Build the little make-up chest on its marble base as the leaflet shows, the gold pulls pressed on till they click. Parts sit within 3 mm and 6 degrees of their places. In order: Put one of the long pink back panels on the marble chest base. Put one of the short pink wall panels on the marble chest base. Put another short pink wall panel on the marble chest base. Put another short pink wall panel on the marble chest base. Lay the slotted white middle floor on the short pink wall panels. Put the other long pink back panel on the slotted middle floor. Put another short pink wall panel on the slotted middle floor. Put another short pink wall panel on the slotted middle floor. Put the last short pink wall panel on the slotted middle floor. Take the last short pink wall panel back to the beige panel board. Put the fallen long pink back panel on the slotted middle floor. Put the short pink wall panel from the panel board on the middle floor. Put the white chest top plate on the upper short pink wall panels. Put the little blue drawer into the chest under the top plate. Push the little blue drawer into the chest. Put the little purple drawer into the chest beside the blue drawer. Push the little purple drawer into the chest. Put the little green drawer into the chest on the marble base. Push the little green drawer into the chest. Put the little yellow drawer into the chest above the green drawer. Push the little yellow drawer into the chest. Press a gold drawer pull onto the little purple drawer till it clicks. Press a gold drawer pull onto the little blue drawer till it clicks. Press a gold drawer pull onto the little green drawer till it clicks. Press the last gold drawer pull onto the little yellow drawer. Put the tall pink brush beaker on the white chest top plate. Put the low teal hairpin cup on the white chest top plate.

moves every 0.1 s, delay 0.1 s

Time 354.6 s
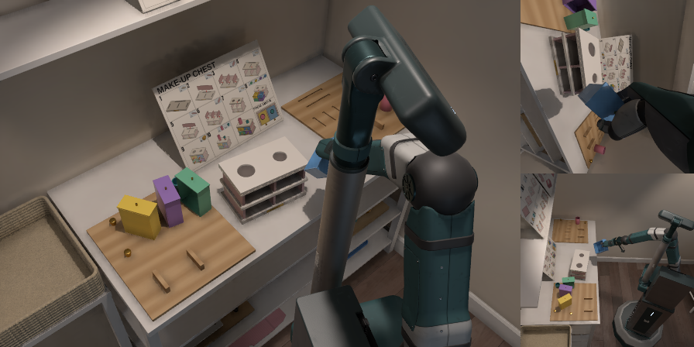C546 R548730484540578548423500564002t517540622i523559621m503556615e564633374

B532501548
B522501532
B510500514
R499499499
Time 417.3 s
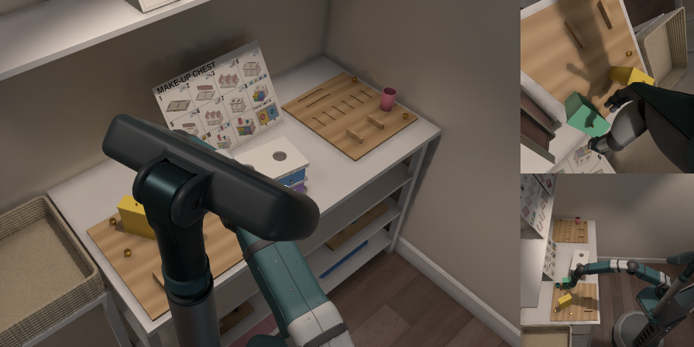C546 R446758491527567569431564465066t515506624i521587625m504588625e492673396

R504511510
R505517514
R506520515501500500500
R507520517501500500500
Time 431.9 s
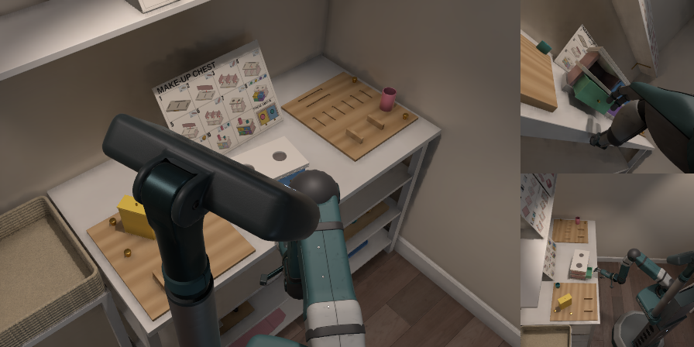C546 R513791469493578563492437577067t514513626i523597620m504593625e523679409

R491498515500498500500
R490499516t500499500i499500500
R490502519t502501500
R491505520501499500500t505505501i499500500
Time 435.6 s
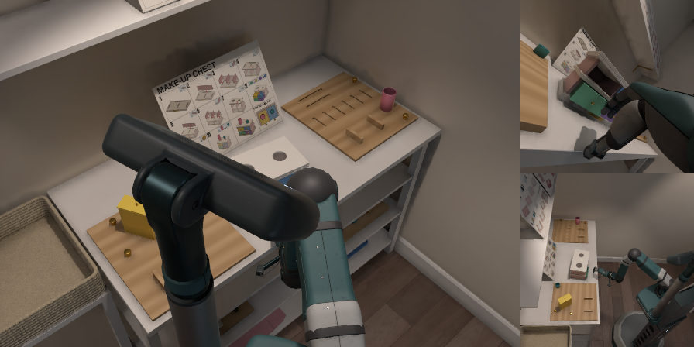C546 R510787474493577563491437577058t515495624i521566625m504571625e522677407

Ri500495500m500495500
Ri500495500m500495500
Ri500495500m500495500
Ri500495500m500495500
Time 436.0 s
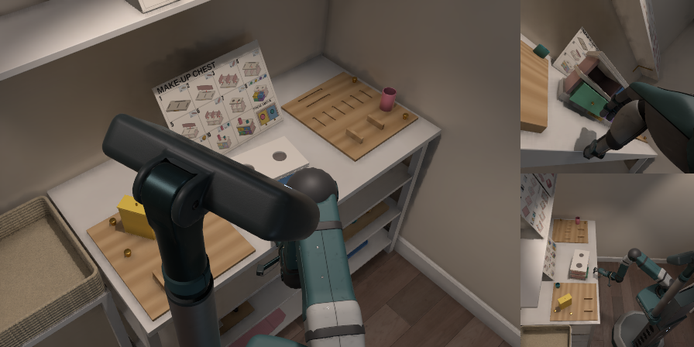C546 R510787474493577563491437577052t515495624i521560625m504565625e522677407

Ri500495500m500495500
Ri500495500m500495500
Ri500495500m500495500
Rm500495500
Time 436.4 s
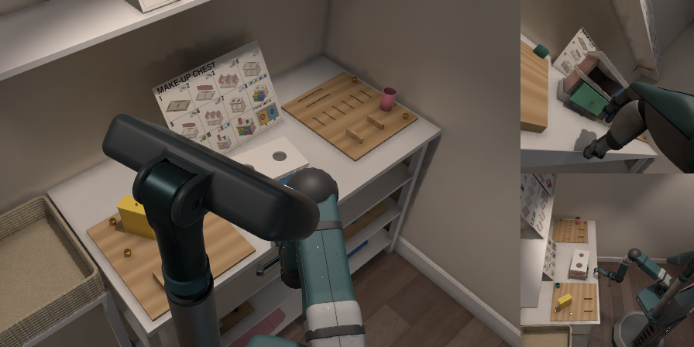C546 R510787474493577563491437577046t515495624i521554626m504558625e522677407

Rm500495500
Rt500501500i500498499m500499499
Rt500506501i500496499m500499499
Rt500505500i500499500m500497500
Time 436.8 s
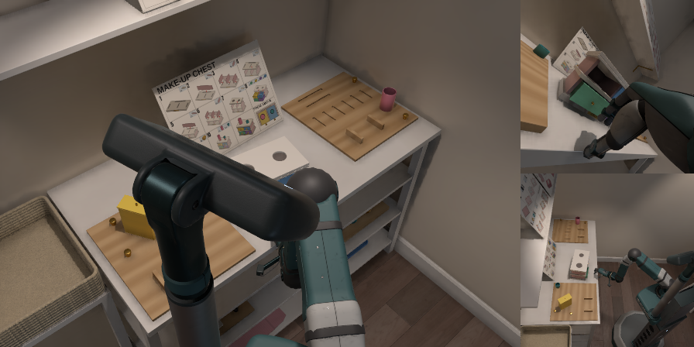C546 R510787474493577563491437577041t515495624i521550625m504553625e522677407

Rt500504500i500501501
Rt500500499
Rt500505500i500497498m500499499
Rt500509501i499495498m500498499
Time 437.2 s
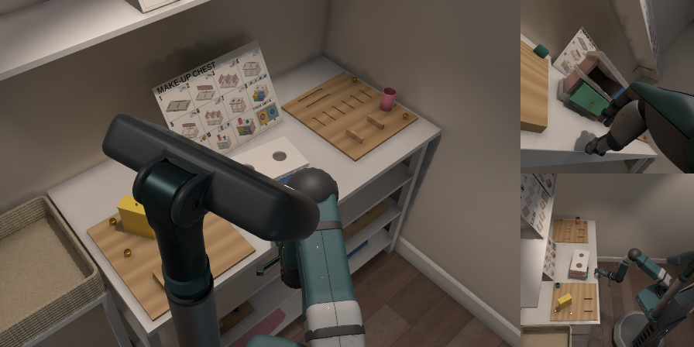C546 R510787474493577563491437577035t515500625i521550626m504550625e522677407

Rt500506500i500501500m500501500
Rt500507500m500501501
Rt500509500
Rt500513500
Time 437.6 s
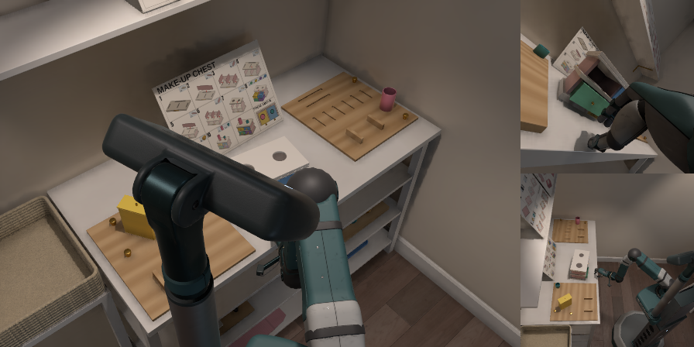C546 R510787474493577563491437577026t515508625i521549625m504550625e522677407

Rt500513500
Rt500513500
Rt500511500
Rt500510500
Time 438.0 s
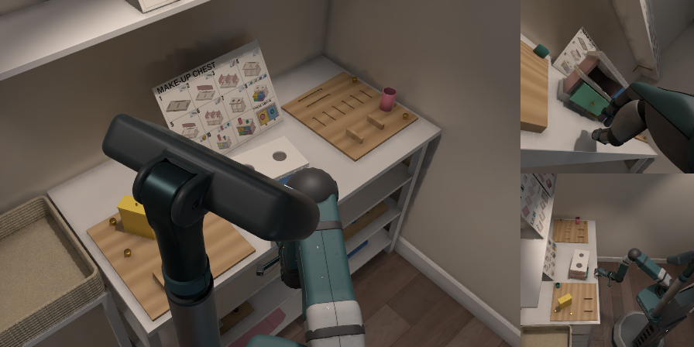C546 R510787474493577563491437577013t515523625i521550625m504551626e522677407

Rt500509500
Rt500508500
Rt500508499
Rt500508499
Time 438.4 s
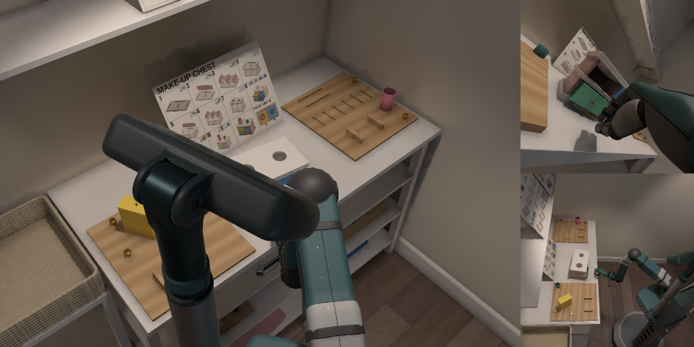C546 R510787474493577563491437577001t516534625i521550625m504551626e522677407

Rt500507500
Rt500503499i500499499m500499499
Rt501509497i499494498m500497499
Rt500504498i500496499m500498499
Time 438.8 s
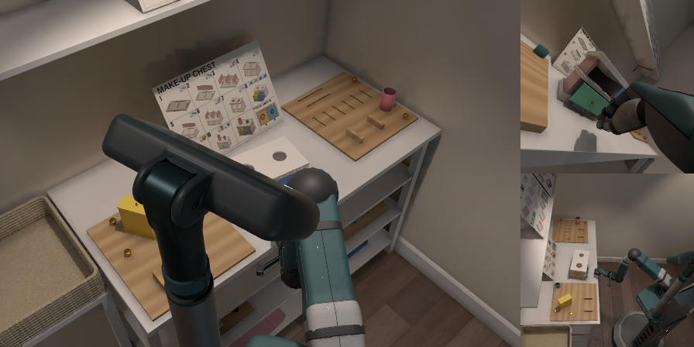C546 R510787474493577563491437577000t515540625i521551625m504550625e522677407

R500500501m500499500
R500500504502500501500i500497499
R500501508504500502500
R499501511505500501500i499497499
R497501512506500501500
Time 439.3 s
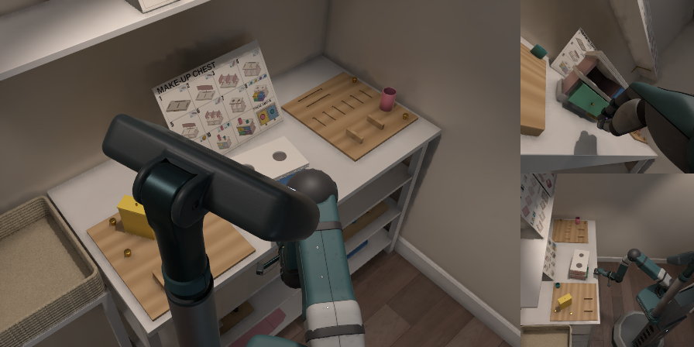C546 R510787476492575565492434575000t515541624i522550625m504549625e522679408

R496501513507499501500
R495501513506499501500
R495500513505499501500
R494500512504499500500
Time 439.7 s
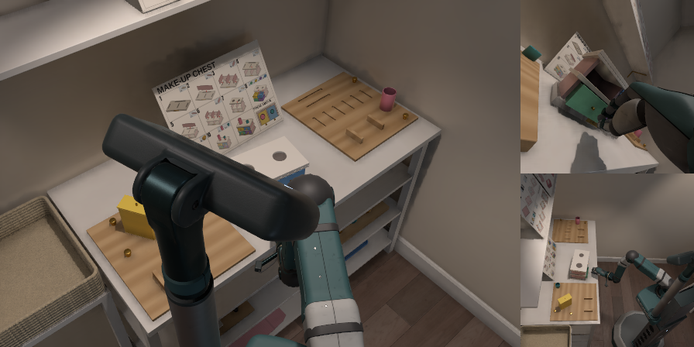C546 R508787482490569572492428569000t515540624i521551626m504549625e521685410

R494501512
R493500512
R494499509500499500500
R496499506
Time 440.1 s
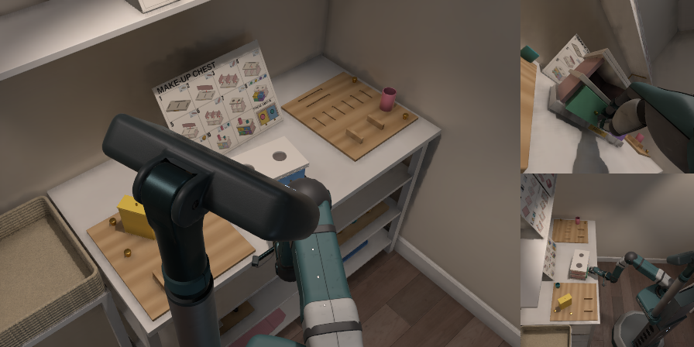C546 R505788487489567574492425566000t515540624i521550625m504549625e520688411

R498500504
R499500501t500503499i500498499
hold
hold
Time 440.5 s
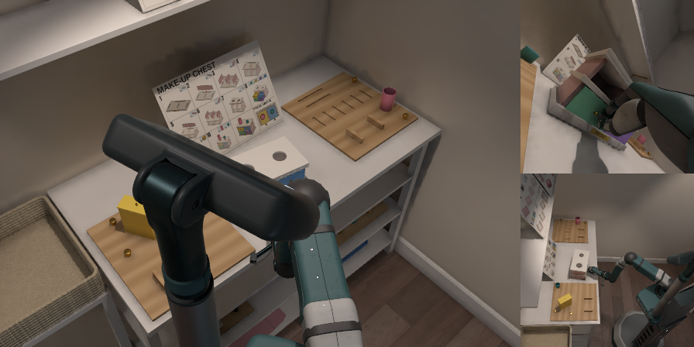C546 R504787489489567574491425566000t515540624i521550625m504549625e519688411

R505496494500501501500m500501500
R511491488500502501500t500494501i500508502m500509502
R513486483498502502500t500478501i501521502m500522502
R511482480495502503500t501470501i500534500m500531501
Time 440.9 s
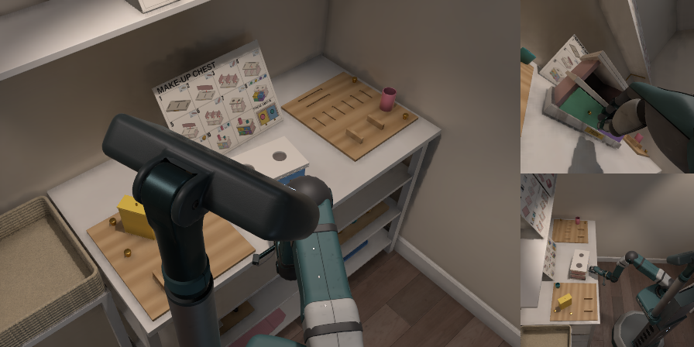C546 R507785485489567574493426567002t515538625i521554626m504554626e520685410

R508479482489502506500t500473499m500529499
R506477485483503508500i499518498
R505475486479504510500
R504473485477505511500t500497500
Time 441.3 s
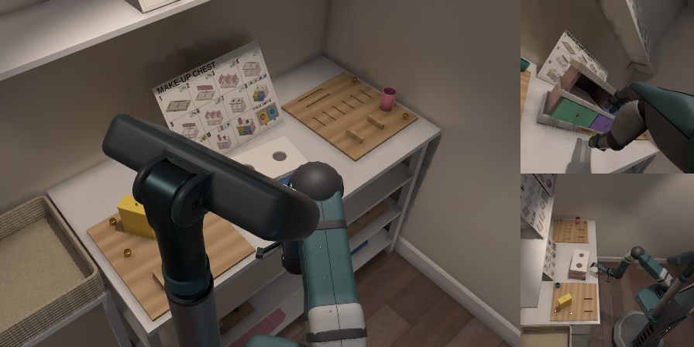C546 R510776477485579560503440580063t515508624i521586626m504586626e523669404

R504473486477506511500
R504473489477507510500
R503472494476508510500
R502472499476510509500
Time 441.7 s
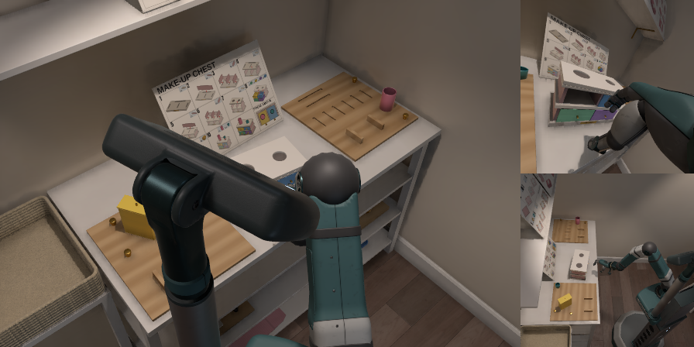C546 R511765471475591532520472594066t515506625i521588625m504587626e525649389

R502473503476510508500
R502474507477511507500
R502474512477512507500
R501474515477512506500
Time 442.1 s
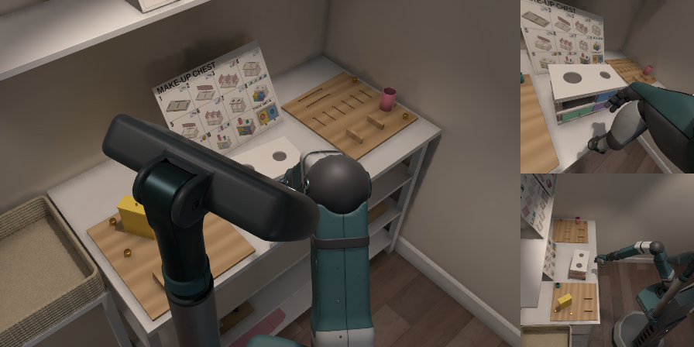C546 R511753472466594504537509592066t515506625i521588625m504587626e527640379

R501476516478512504500
R501478516480511503500
R500481513483510502500
R500485510486508501500
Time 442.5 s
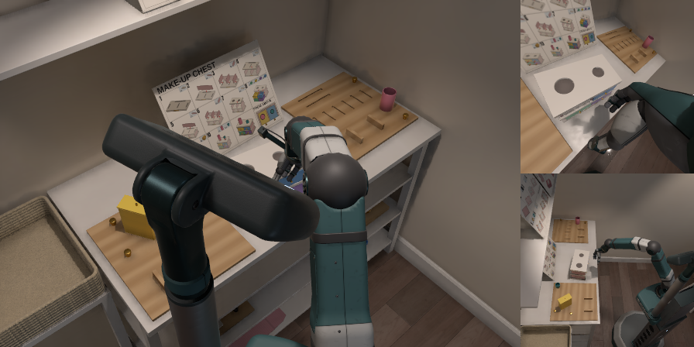C546 R511742478459589482551539577066t515506625i521588625m504587626e527644383

R500490507491505501500
R500495504495503500500
R500498501497501500500
R500499500499500500500
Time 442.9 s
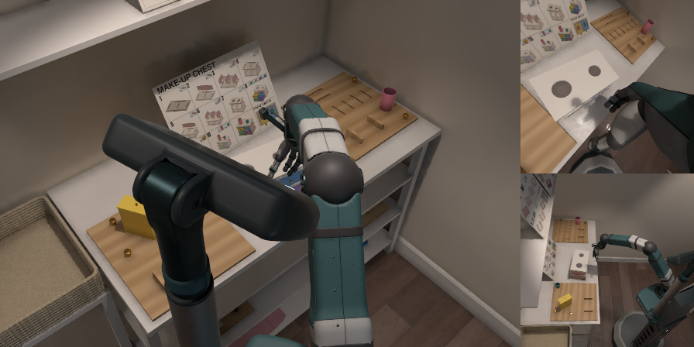C546 R511738480456586474556549567066t515506625i521588625m504587626e527649389

hold
hold
B502500503
B509500513
B518500528
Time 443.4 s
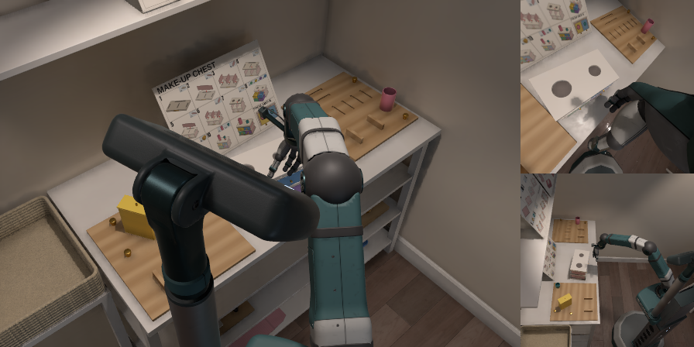C546 R511738481456586473556549567066t515506625i521588625m504587626e527649389

R499501502 B527501542
R498501501 B535502554
B541502563
B544503568
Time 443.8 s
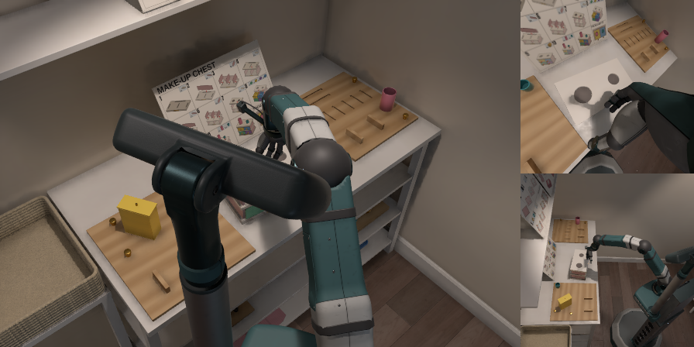C546 R495738488460586468547549574066t515506625i521588625m504587626e522649399

B546503571
B546503570
B544503566
B539502560
